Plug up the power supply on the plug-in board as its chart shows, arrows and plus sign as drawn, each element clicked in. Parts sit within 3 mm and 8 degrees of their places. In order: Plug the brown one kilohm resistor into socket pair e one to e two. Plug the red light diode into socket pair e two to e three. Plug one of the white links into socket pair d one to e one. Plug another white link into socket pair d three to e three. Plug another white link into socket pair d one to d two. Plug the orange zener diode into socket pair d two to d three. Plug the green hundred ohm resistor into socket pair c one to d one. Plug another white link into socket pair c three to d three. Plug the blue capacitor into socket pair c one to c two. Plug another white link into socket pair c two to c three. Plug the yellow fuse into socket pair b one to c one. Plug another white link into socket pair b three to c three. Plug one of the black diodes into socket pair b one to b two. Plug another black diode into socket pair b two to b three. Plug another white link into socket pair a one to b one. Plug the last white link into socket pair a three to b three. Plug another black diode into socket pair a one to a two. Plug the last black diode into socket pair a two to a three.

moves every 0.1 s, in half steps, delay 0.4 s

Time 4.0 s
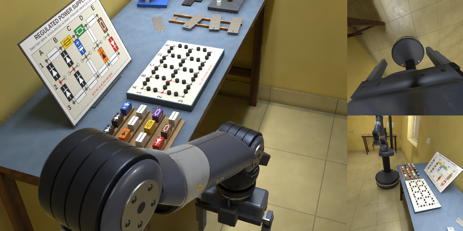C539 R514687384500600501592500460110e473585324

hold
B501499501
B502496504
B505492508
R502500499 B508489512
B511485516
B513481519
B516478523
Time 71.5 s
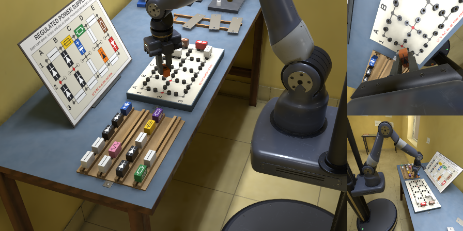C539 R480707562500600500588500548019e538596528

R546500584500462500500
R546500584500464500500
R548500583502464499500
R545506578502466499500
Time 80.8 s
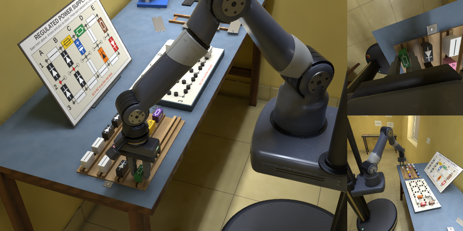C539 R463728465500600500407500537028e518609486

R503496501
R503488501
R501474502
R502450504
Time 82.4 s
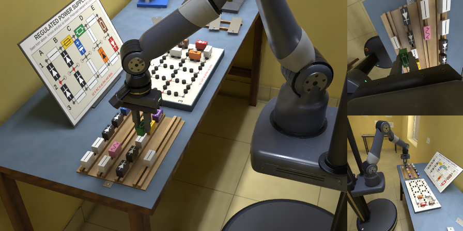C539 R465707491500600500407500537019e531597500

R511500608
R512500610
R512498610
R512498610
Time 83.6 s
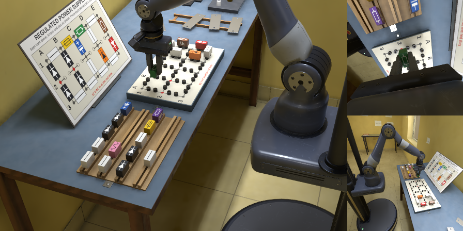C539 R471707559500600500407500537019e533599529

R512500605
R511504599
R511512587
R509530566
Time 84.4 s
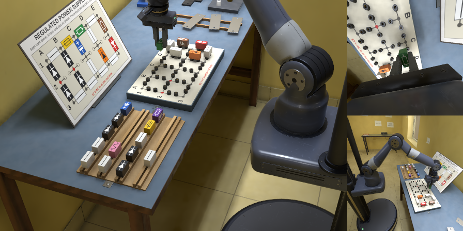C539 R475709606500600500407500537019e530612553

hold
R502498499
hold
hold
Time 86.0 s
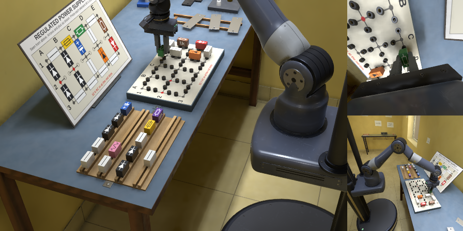C539 R476719610500600500407500537019e528618558

R502526499
R502524499
R502510499
R502494499
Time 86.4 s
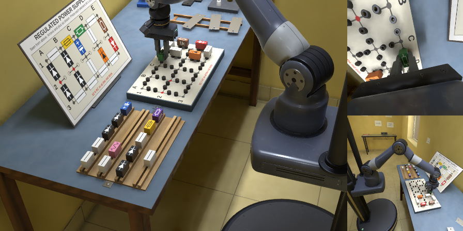C539 R475723610500600500407499537019e527620559

R502492499
R502490499
hold
hold
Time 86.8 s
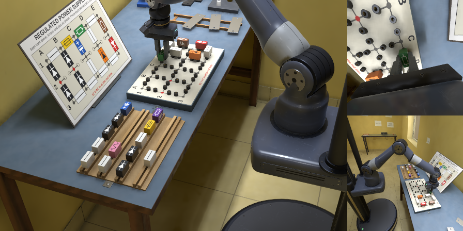C539 R475723610500600500407500537019e527620559

R502490499500500500510
hold
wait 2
R502496499500500500507
R502484499
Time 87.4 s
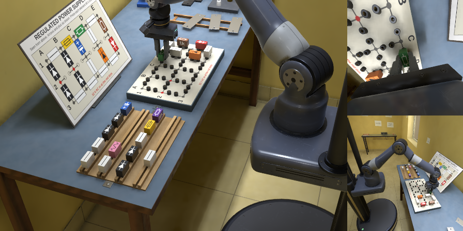C539 R475722610500600500407499537025e527620559

R502466495
R501448486
R498444467
R495460446
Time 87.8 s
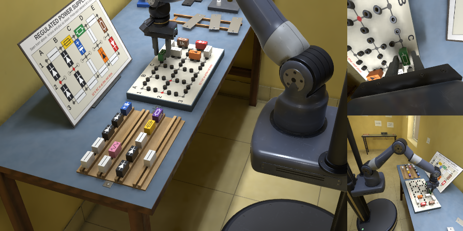C539 R475721610500600500407499537036e527619558

R492480422
R488492404
R486496391
R487498389
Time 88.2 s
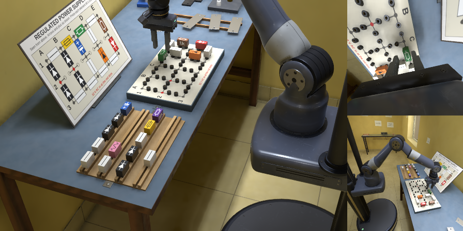C539 R475711605499600500407499537036e529614554

R488500390
R488500390
R487498389
R487498393
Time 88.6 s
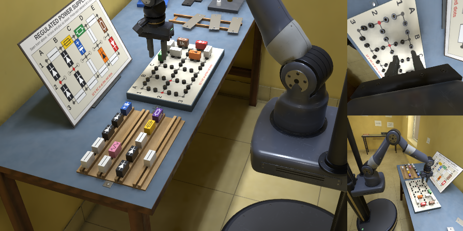C539 R472710584500600501407499537036e530606543

R488498390
R486498391
R488500390
R487500393
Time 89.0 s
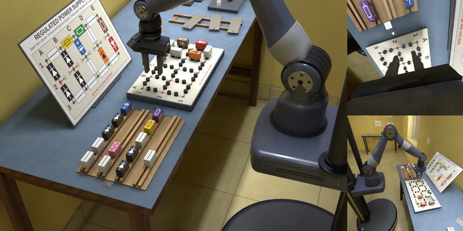C539 R469710560500600501407499537036e531601532

R487498393
R486498391
R486502391
R486508391
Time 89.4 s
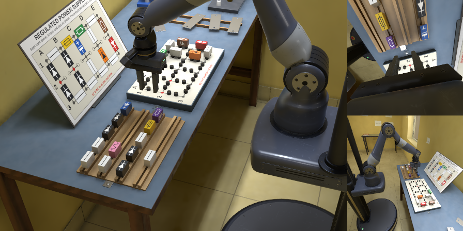C539 R466710536500600501407500537036e531598521

R489522406
R492536431
R497542456
R498534480
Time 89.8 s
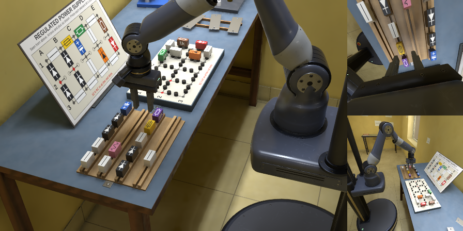C539 R464710516500600501407500537036e529598511

R502520495
R503508501
hold
R501498502
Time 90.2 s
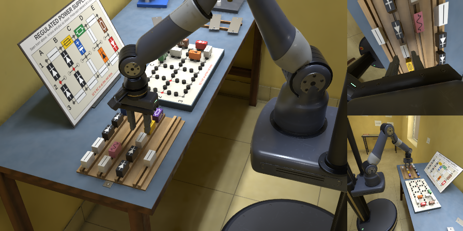C539 R462718499500600500407500537036e524601504

hold
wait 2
R502500504
hold
hold
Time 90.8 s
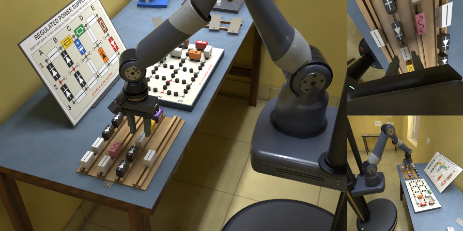C539 R462720498500600500407500537036e523602503

hold
R501514502
R501530502500500500492
R501540502
R501536502
R501522502
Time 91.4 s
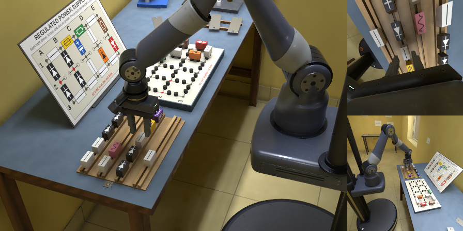C539 R462720499500600500407500537036e523602503

hold
R503498501
R503498501500500500482
hold
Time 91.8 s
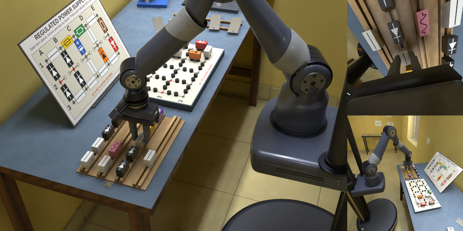C539 R461727499500600500407500537028e518606503

hold
hold
R503496501
R503488501
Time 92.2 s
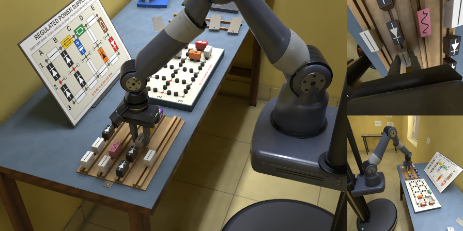C539 R461728499500600500407500537023e518606503

R501474502
R502450504
R506428506
R511422517
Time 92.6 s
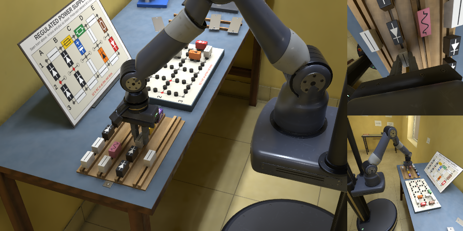C539 R462728499500600500407500537019e518606503

R517426532
R528448551
R536474567
R543490583
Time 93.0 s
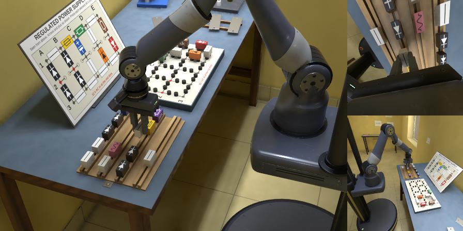C539 R462718499500600500407500537019e524602504

R549496594
R553500597
R554500598
R551500598
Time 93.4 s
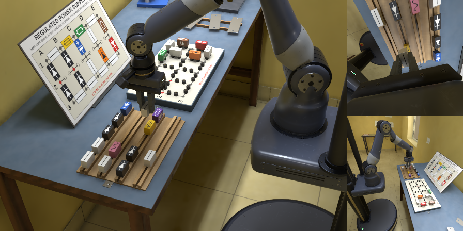C539 R468707512500600500407500537019e533596508

R551498598
R551498598
R553500597
R551500598
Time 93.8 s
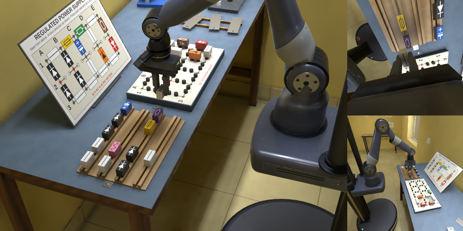C539 R478707533500600500407500537019e540593516

R551498598
R550498596
R550500596
R551500598
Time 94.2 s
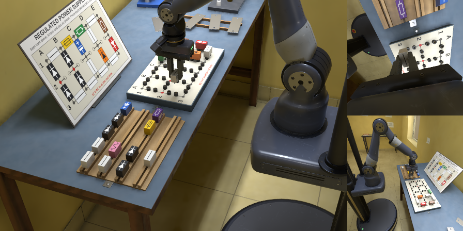C539 R489707554500600500407500537019e545592523

R549500594500500500500
R544506585
R539516576
R528534555
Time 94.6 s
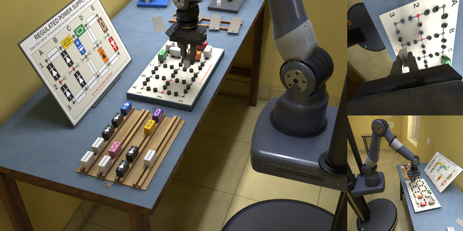C539 R500707575500600500407500537019e548593532

R519548535
R509544516
R503530505
R502514499
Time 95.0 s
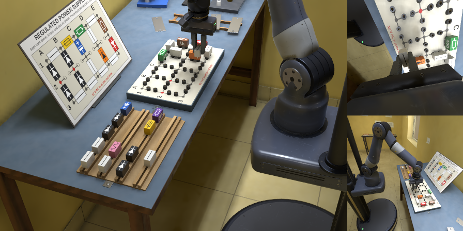C539 R508709591500600499407500537019e550596541

hold
hold
hold
hold
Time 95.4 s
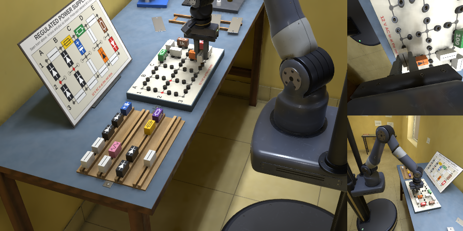C539 R510718596500600500407500537019e547600548

hold
R499500498
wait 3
R500506500
R500514500
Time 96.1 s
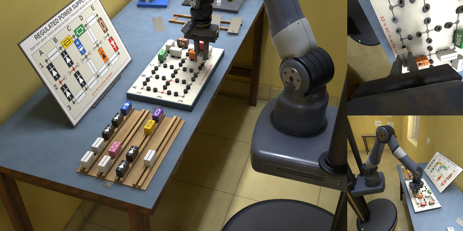C539 R510718596500600500407500537019e547600548

R500520500
R502524499
R502528499
R500530500
R500528500
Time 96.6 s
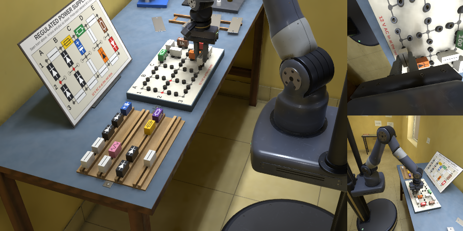C539 R510720596500600500407500537019e546601549

R500526500
R500510500
R500496500
R502492499
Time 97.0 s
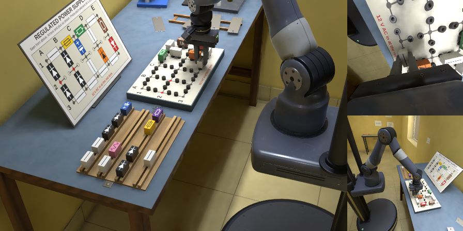C539 R510723596500600501407500537019e545602551

hold
hold
R500492500500500500510
hold
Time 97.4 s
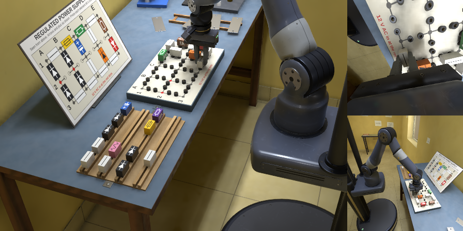C539 R510723596500600500407500537019e545602550

hold
hold
R502494499498500501507
R502484499
R500466496500500500500
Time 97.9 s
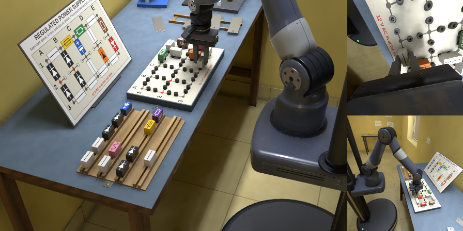C539 R510722597500600501407499537029e545602550

R492448490
R480446479
R465460465
R447478449
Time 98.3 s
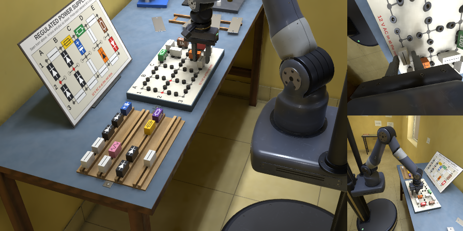C539 R510720597499600500407499537036e546601549

R431490435
R421498427
R419500426
R419500426
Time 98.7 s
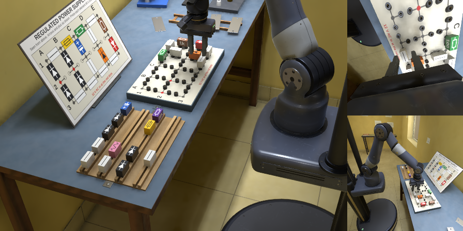C539 R506711592500600500407499537036e548597543

R421500427
R421498427
R420500425
R421500427
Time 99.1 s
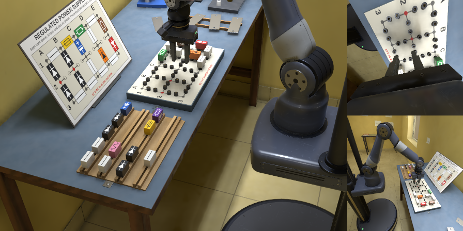C539 R490709577500600500407500537036e541597536

R420498428
R420502428
R422510429
R433522436
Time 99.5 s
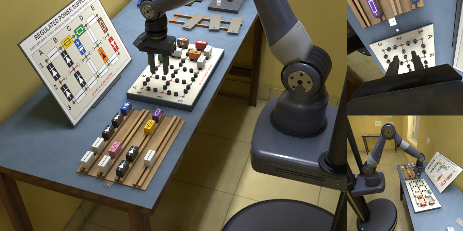C539 R474709563500600500407500537036e532599530

R449538453
R469542473
R487534489
R498520496
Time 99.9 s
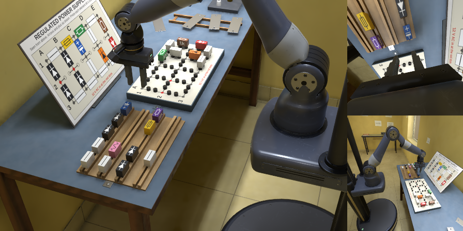C539 R455710545500600500407500537036e522605524

R502508499
hold
hold
hold
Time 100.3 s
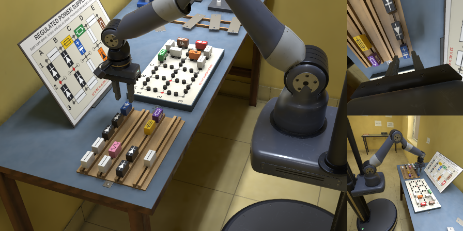C539 R447719538500600500407500537036e515611522

hold
R504498503
R505498502
hold
R503498501
hold
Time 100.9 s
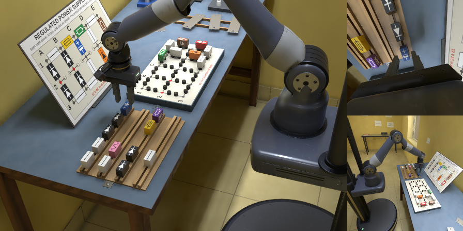C539 R447720538500600500407500537036e514611522

hold
R503514501
R502530499500500500492
R500540500
R500536500
R501520502
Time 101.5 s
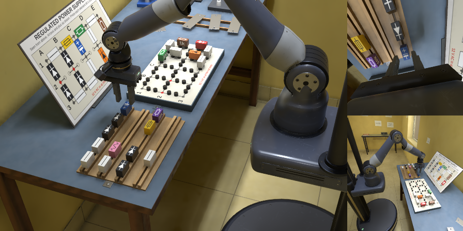C539 R447720538500600500407500537036e514611522

R503506501
hold
R502498499500500500482
hold
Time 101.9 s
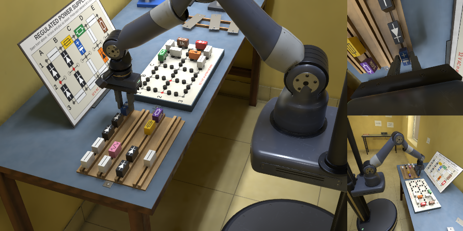C539 R447726538500600500407500537028e511615523

hold
R503498501
R503496501
R503486501
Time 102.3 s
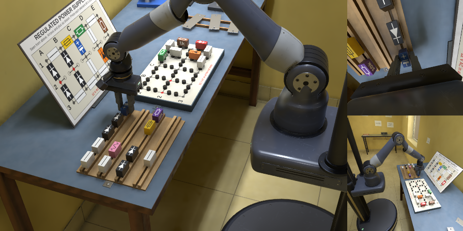C539 R447728538500600500407500537025e511615523

R503474501
R504450503
R505430504500504500500
R510420515500512500500
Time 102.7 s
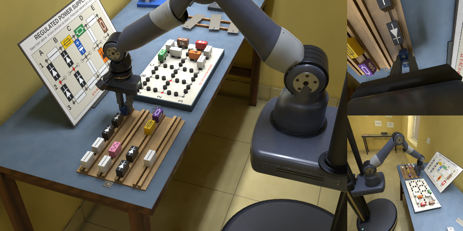C539 R447728538500600500407500537019e511615523

R517426527500520500500
R524448539500528500500
R528470546500534500500
R531488549500536500500
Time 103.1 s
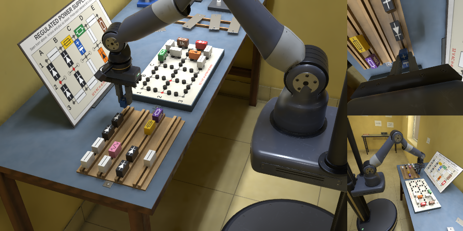C539 R447718538500600500407500538019e515611522

R531496549500536500500
R530500550502538499500
R530498550502538499500
R531498549500536500500
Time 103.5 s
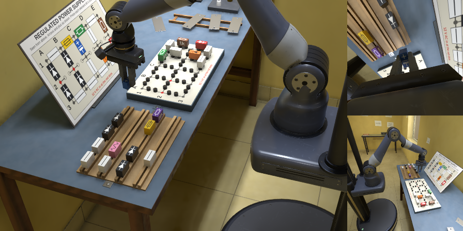C539 R451707546500600500417500555019e522605525

R531498549500536500500
R530500550500538500500
R530498550500538500500
R530498547500536500500
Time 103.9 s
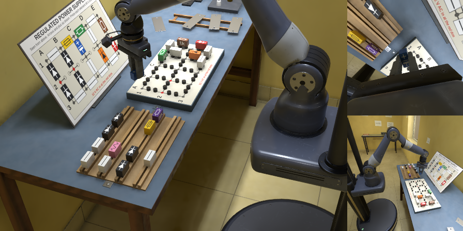C539 R457707557500600500435500576019e525604529

R530498547502536499500
R530500550503538501500
R530500550501538502500
R530498550500538500500
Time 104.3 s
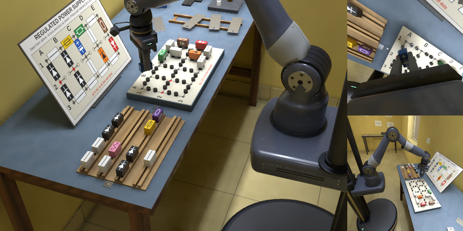C539 R464707568500600500459500591019e528604534

R530498550500536500500
R529498548500536500500
R530500547500538500500
R530508547500538500500
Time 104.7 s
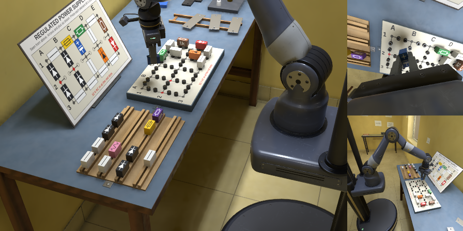C539 R469707577500600500482500598019e530604538

R529518545502534499500
R523534538502528499500
R516544525500520500500
R509542513500512500500
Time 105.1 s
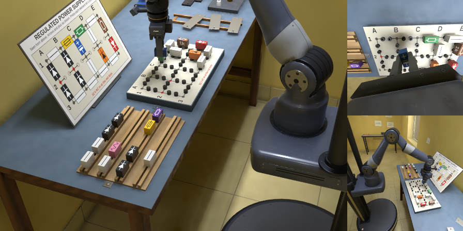C539 R476707589500600500514500599019e533605544

R505528504
R503514501
hold
hold
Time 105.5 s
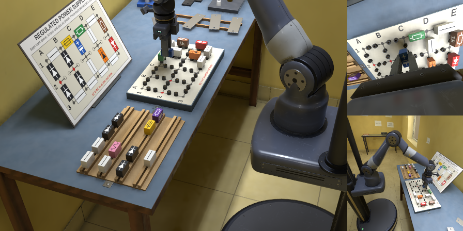C539 R480714597500600500535500594019e532608549

hold
R499506498
R499516498
R500522500
